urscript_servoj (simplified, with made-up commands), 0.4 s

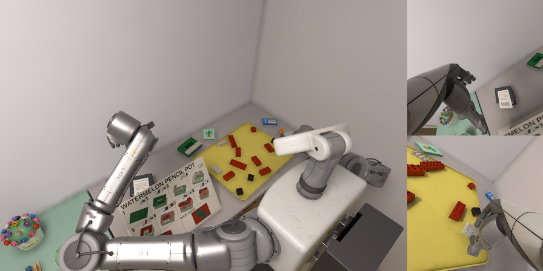R joints -20 54 1 121 25 -64 47, 436 -548 845, 0 0 -100, 92 -38 0, 13, tips 16 30 122, 18 70 124, 7 47 76, -11 44 68. L joints 62 70 -29 124 71 -98 59, 606 295 1239, 0 0 -100, -100 0 0, 104, tips 9 10 133, 25 -112 135, 6 -113 135, -11 -113 131. Torso joints 763. Base. Camera -77 470 1913, 57 -46 -68, -63 -78 -1
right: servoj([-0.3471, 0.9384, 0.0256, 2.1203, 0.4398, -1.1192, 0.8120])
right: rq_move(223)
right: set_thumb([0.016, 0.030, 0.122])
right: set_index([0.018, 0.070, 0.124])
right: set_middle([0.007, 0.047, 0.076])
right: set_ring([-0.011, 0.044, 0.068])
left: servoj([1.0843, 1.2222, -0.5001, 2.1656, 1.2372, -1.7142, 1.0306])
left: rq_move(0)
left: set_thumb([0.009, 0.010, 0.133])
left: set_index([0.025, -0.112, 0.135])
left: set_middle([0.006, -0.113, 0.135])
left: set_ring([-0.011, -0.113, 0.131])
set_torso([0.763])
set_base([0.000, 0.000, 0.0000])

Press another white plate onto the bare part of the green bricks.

right: servoj([-0.3553, 1.0118, 0.0924, 2.1955, 0.5276, -1.1906, 0.8380])
right: rq_move(255)
right: set_thumb([0.017, 0.041, 0.120])
right: set_index([0.020, 0.059, 0.120])
right: set_middle([0.007, 0.047, 0.071])
right: set_ring([-0.011, 0.045, 0.063])
left: servoj([1.0854, 1.2220, -0.5002, 2.1648, 1.2376, -1.7148, 1.0304])
set_base([0.000, 0.000, 0.0002])
